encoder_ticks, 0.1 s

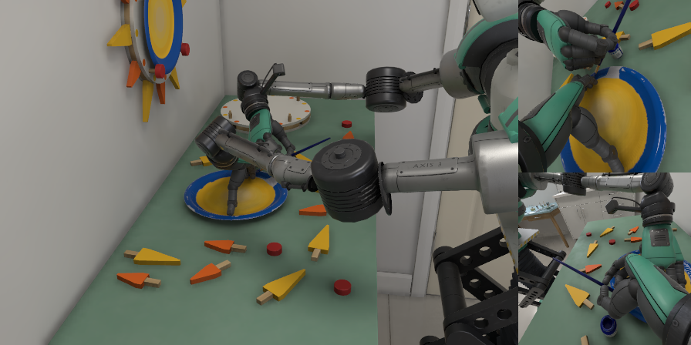R joints 67 36 -45 60 112 -110 -39, 480 -202 70, -70 16 -69, 20 98 3, 0, tips 18 38 106, 19 53 108, 7 45 62, -10 43 56, -22 42 51. L joints 85 -3 -78 41 101 -63 -58, 583 -131 2, 0 -1 -100, 4 100 -1, 96, tips 13 36 105, 21 -130 107, 4 -131 107, -13 -131 105, -31 -125 83. Torso joints 191. Base. Camera 331 878 603, 18 -87 -46, -98 -19 -3
2807,2461,1540,2731,3324,800,1608,0,18,38,106,19,53,108,7,45,62,-10,43,56,-22,42,51,3012,2011,1161,2512,3194,1329,1394,96,13,36,105,21,-130,107,4,-131,107,-13,-131,105,-31,-125,83,191,0,0,2048

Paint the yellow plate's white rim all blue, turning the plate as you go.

2808,2460,1540,2727,3324,799,1607,0,20,58,95,26,30,80,7,45,62,-10,43,56,-22,42,51,3010,2001,1161,2494,3196,1322,1378,96,13,36,105,21,-129,107,6,-132,108,-13,-131,105,-31,-125,83,191,0,0,2048
